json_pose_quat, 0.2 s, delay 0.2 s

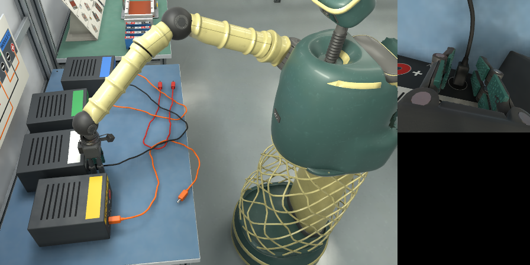R 919 2 910, 1 0 -100, 1 100 0, 42. Camera 712 899 1978, -15 -68 -72, -98 19 2
{"arm": {"position": [0.919, 0.002, 0.910], "rotation": [0.003, 0.003, 1.000, 0.001], "gripper": 0.042}}

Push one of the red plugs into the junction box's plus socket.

{"arm": {"position": [0.896, -0.014, 0.949], "rotation": [0.003, 0.017, 1.000, 0.001]}}
